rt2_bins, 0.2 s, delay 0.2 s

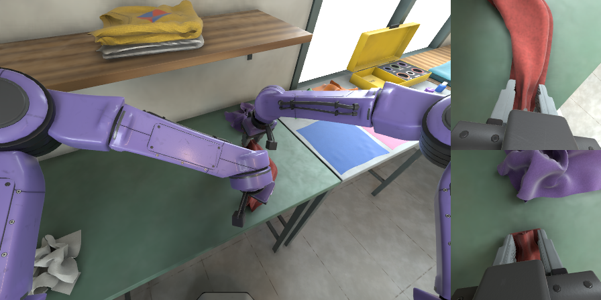R 621 -90 27, 29 14 -95, 42 -91 -1, 37. L 408 -82 27, 29 -18 -94, -54 -84 0, 34. Base. Head 0 48. Camera 129 0 519, 67 0 -74, 0 -100 0

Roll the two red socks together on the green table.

0 121 125 142 129 126 133 146 125 135 144 125 132 137 145 128 128 128 128 128
